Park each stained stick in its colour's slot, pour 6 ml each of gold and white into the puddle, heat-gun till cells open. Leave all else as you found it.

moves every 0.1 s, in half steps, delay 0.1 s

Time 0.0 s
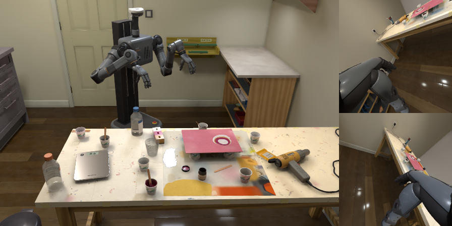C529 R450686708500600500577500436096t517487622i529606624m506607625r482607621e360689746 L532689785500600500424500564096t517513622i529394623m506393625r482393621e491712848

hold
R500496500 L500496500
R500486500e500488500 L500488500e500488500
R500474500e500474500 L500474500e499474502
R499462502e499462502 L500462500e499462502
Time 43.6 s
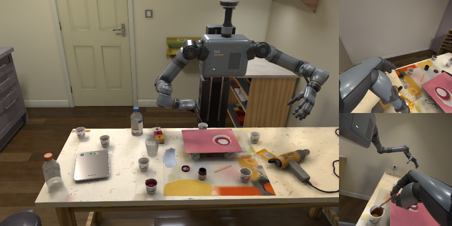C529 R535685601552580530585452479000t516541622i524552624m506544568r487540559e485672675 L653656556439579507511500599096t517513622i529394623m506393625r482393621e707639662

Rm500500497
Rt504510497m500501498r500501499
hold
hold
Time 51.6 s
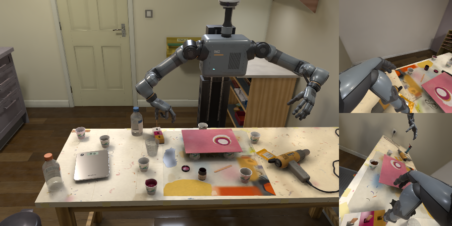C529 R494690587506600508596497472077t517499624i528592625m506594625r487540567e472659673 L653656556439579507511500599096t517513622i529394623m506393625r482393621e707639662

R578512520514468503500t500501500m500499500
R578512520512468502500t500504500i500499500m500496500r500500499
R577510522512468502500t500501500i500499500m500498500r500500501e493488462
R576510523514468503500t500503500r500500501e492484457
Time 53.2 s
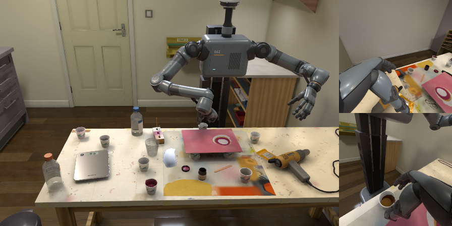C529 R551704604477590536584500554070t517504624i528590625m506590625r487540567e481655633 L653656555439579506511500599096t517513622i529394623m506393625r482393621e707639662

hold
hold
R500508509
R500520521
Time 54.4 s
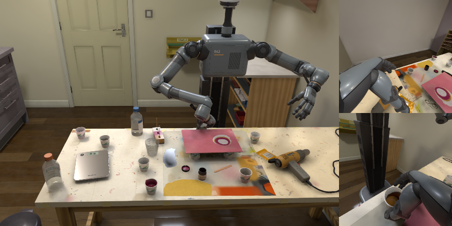C529 R550718611477591536584500554070t517504624i528590625m506590625r487540567e481659638 L653656556439579507511500599096t517513622i529394623m506393625r482393621e707639662

hold
hold
Rt500504500i500496500m500495500
hold
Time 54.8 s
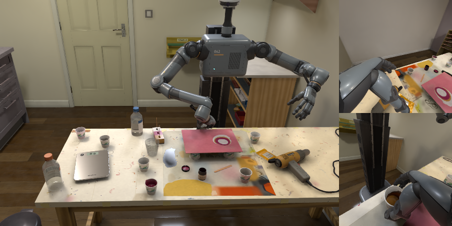C529 R550718611477591536584500554070t517504624i527590625m506590625r487540567e481659638 L653656556439579507511500599096t517513622i529394623m506393625r482393621e707639662

Rt500504500i500496500m500495500
Rt500504500i500496500m500495500
Rt500504500i500496500m500495500
Rt500504500i500496500m500495500
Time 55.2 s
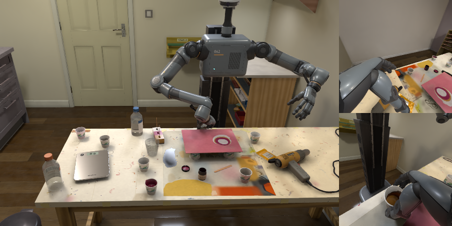C529 R550718611477591536584500554058t517509624i527584625m506583625r487540567e481659638 L653656556439579507511500599096t517513622i529394623m506393625r482393621e707639662

Rt500504500i500496500m500495500
Rt500504500i500495500m500495500
Rt500504500i500495500m500495500
Rt500504500i500495500m500495500
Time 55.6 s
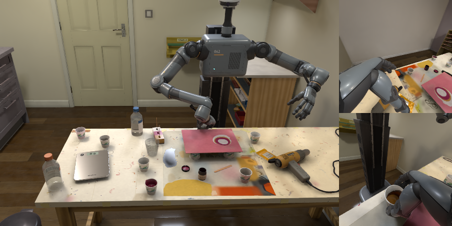C529 R550718611477591536584500554048t517513624i526579625m506577625r487540567e481659638 L653656556439579507511500599096t517513622i529394623m506393625r482393621e707639662

Rt500499500i499495500m500500499
Rt500501500i500499500m500499500
Rt500505499i500499499m500498499r500500498
Rr500500497
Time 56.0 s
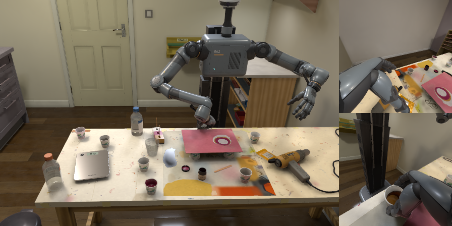C529 R550718611477591536584500554047t517512624i526576625m506576625r487540566e481659638 L653656556439579507511500599096t517513622i529394623m506393625r482393621e707639662

R500492500i500498500m500497500r500500497
R500476500r500500497
R500460500r500501498
R500450500
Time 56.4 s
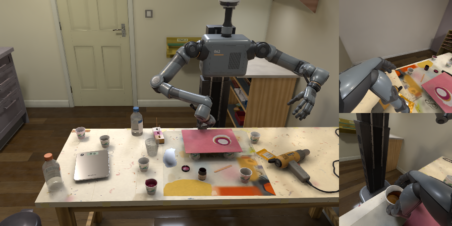C529 R550715611477591535584500554045t517514623i526576625m506575625r487540562e480658638 L653656556439579507511500599096t517513622i529394623m506393625r482393621e707639662

R499450502
R500458500
R500472500
hold
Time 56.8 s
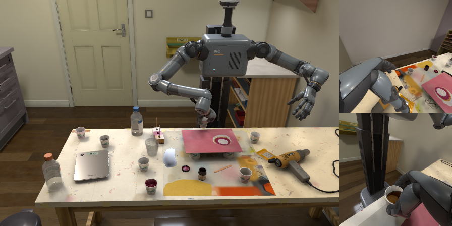C529 R550705611478591535584500554044t517514623i526576625m506575625r487541562e478655637 L653656556439579507511500599096t517513622i529394623m506393625r482393621e707639662

hold
hold
R501484494499508502500
R504468484496516503500t501505500i500497499m500497499r500500499
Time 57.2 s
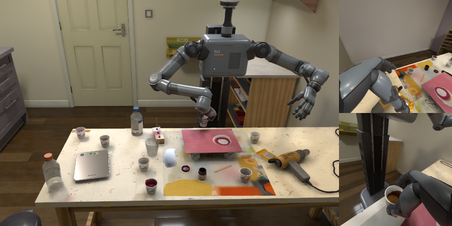C529 R550704611478591536585500553044t517514623i526576625m506574625r487541562e478654637 L653656556439579507511500599096t517513622i529394623m506393625r482393621e707639662

R505466473492526502500
R509472466490534501500
R508480464487536502500
R508488464487536502500
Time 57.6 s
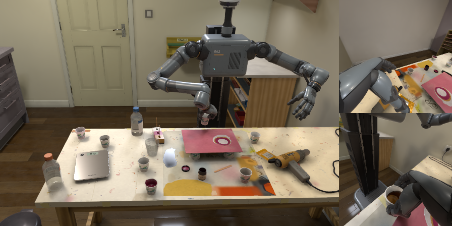C529 R552697604483592534594504534043t517515623i526575624m506574625r487541561e475652639 L653656556439579507511500599096t517513622i529394623m506393625r482393621e707639662

R508494464489536503500
R508498464487536502500
R508500464487536502500
R508498464487536502500
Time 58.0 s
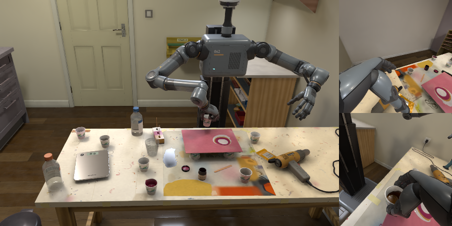C529 R554696596490595529599508508043t517515623i526575624m506574625r487541561e473652641 L653656556439579507511500599096t517513622i529394623m506393625r482393621e707639662

R508498464487538502500
R509498466488536500500
R510498465487536502500
R508498464489536503500
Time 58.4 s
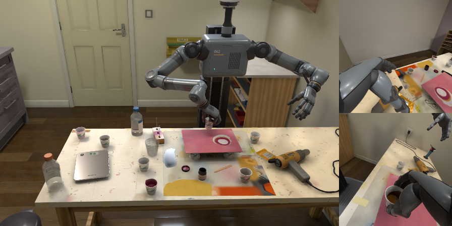C529 R556696588496597523597509479043t517515623i526575624m506574625r487541561e473652644 L653656556439579507511500599096t517513622i529394623m506393625r482393621e707639662

R510498465489536503500
R510498465487536502500t499504500m500497499
R510498465487536502500
R509498466487536502500
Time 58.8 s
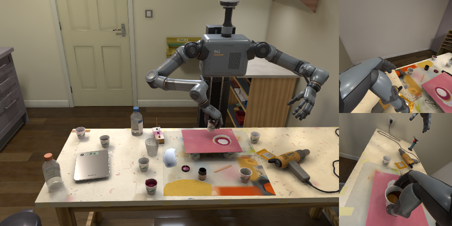C529 R558695580499599516588509453042t517515624i526574624m506573624r487541561e474655645 L653656556439579507511500599096t517513622i529394623m506393625r482393621e707639662

R509498466487536502500
R510498465487536502500
R510498465486536504500
R509498466485534506500
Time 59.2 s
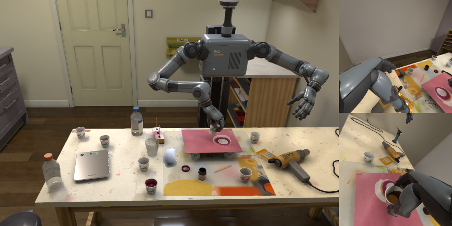C529 R560695572500600507572505430042t516515624i526574624m506573624r487541561e478659645 L653656556439579507511500599096t517513622i529394623m506393625r482393621e707639662

R511500472483530511500
R512504477481526517500
R511504488478516524500
R509506496478506529500
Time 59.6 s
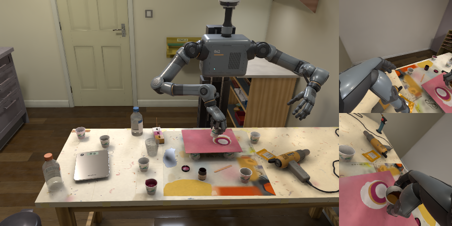C529 R562695566491599495555501416042t516515624i526574624m506573624r487541561e484664642 L653656556439579507511500599096t517513622i529394623m506393625r482393621e707639662

R508508502478502531500
R507508504477500533500
R508508507477500533500
R508508507480500532500
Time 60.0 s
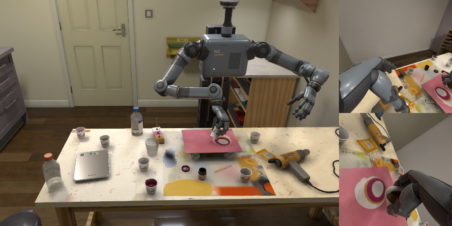C529 R563697566468592479553500415042t516515624i526574624m506573624r487541561e489666639 L653656556439579507511500599096t517513622i529394623m506393625r482393621e707639662

R508510507480500532500
R511510506480500532500
R511512506480500532500t501505500i500499501
R511512506480498532500
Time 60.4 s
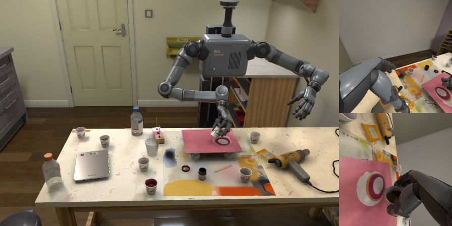C529 R564698567447578467553500415042t516515624i526574624m506573624r487541561e495668635 L653656556439579507511500599096t517513622i529394623m506393625r482393621e707639662

R510510507480498532500
R510504507480500532500
R511500506481500531500
R509500505484500525500
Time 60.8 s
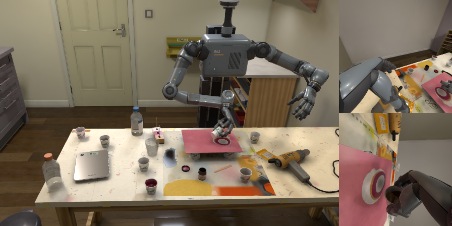C529 R566699568431557456554500416042t517515624i526575625m506573624r487541561e501669631 L653656556439579507511500599096t517513622i529394623m506393625r482393621e707639662

R505500503490500515500e512498486
hold
R497500501
hold
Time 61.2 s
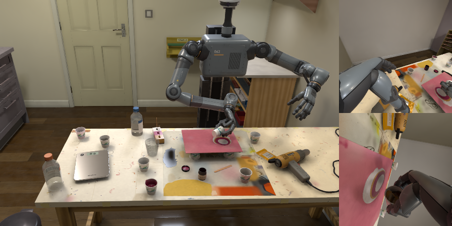C529 R567699568426547453554500416042t517515624i526575625m506573624r487541561e503669629 L653656556439579507511500599096t517513622i529394623m506393625r482393621e707639662

hold
hold
hold
R500500500499500502500
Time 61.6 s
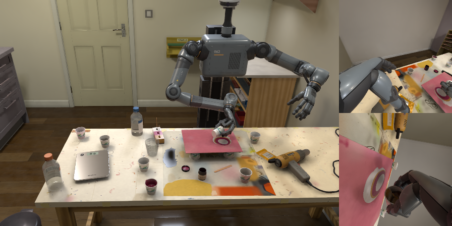C529 R567699568426547453554500416042t517515624i526575625m506573624r487541561e503669629 L653656556439579507511500599096t517513622i529394623m506393625r482393621e707639662

R500500500498500504500
hold
hold
hold
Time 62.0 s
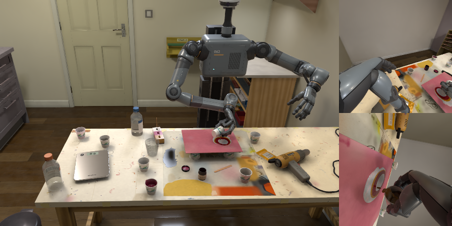C529 R567699568425546453554500416042t517515624i526575625m506573624r487541561e503669629 L653656556439579507511500599096t517513622i529394623m506393625r482393621e707639662

R502500501499500502500
R502500501498500504500
hold
hold
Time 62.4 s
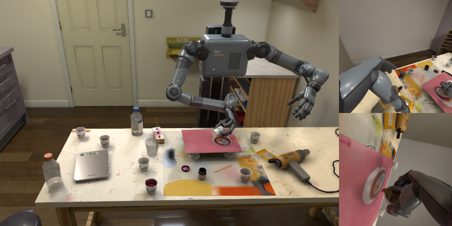C529 R567699568424544452554500416042t517515624i526575625m506573624r487541561e504669629 L653656556439579507511500599096t517513622i529394623m506393625r482393621e707639662

hold
hold
hold
hold
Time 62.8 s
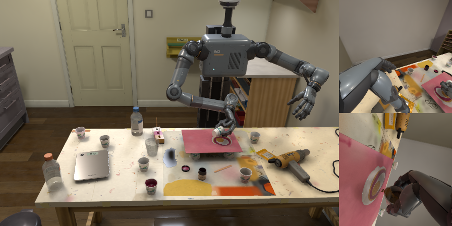C529 R567699568424544452554500416042t517515624i526575625m506573624r487541561e504669629 L653656556439579507511500599096t517513622i529394623m506393625r482393621e707639662

hold
hold
hold
hold
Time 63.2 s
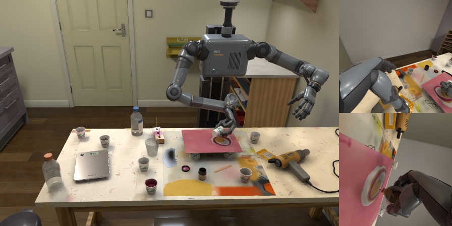C529 R567699568424544452554500416042t517515624i526575625m506573624r487541561e504669629 L653656556439579507511500599096t517513622i529394623m506393625r482393621e707639662

hold
hold
R500500500499500502500
R500500500498500504500
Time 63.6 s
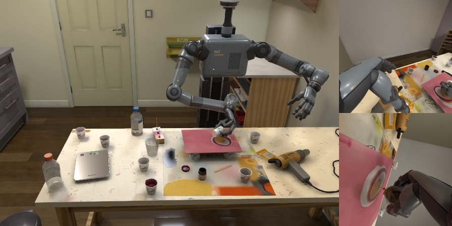C529 R567699568424544452554500416042t517515624i526575625m506573624r487541561e504669629 L653656556439579507511500599096t517513622i529394623m506393625r482393621e707639662

hold
hold
hold
hold
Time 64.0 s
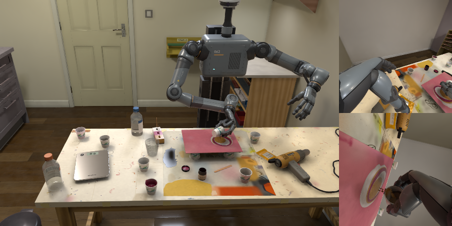C529 R567699568424543452553500416042t517515624i526575625m506573624r487541561e504669629 L653656556439579507511500599096t517513622i529394623m506393625r482393621e707639662

hold
R502500501497500501500
R502500501500500500500
R498498499505500491500
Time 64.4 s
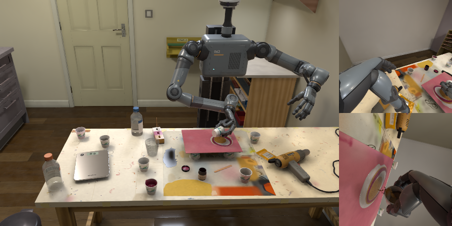C529 R567699568423542451554500416042t517515624i526575625m506573624r487541561e504669629 L653656556439579507511500599096t517513622i529394623m506393625r482393621e707639662

R493498496513500480500
R489498494517500473500
R489498496519500469500
R489496494520500468500
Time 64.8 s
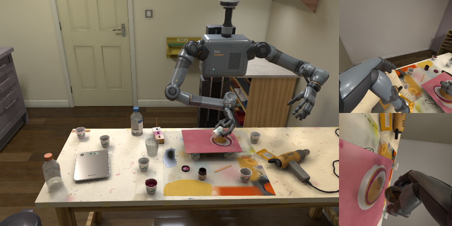C529 R566699567431558456554500416042t517515624i526575625m506573624r487541561e499669632 L653656556439579507511500599096t517513622i529394623m506393625r482393621e707639662

R489494494520500468500t500504499i500498499m500498500
R489490494520500468500
R489490494520500468500e470488513
R490488493519500469500
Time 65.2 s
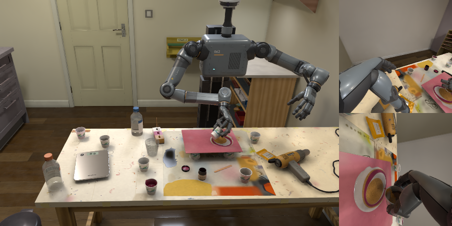C529 R564698567448579467554500416042t517515623i526574625m506574625r487541561e493667636 L653656556439579507511500599096t517513622i529394623m506393625r482393621e707639662

R489490494521500470500
R491490495522500469500
R491492495520500468500
R492492493520500468500
